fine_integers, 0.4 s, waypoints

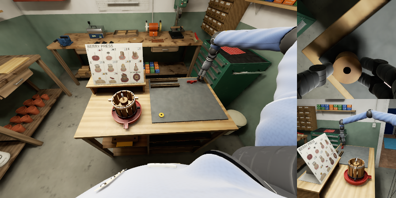R 840 -695 913, 0 0 -100, -65 76 0, 43, tips 0 -33 177, 15 32 178, -15 31 179. Base. Head -10 50. Camera 133 -23 1543, 63 -11 -77, -18 -98 0
83998,-69475,91303,-10789,29472,-11,4255,0,-3334,17675,1517,3239,17838,-1517,3103,17863,0,0,0,-1817,8697

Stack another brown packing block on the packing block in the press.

83981,-69435,91670,-10787,29474,-11,2627,0,-2228,17335,1517,2382,17589,-1517,2267,17606,-4,-1,1,-1811,8697
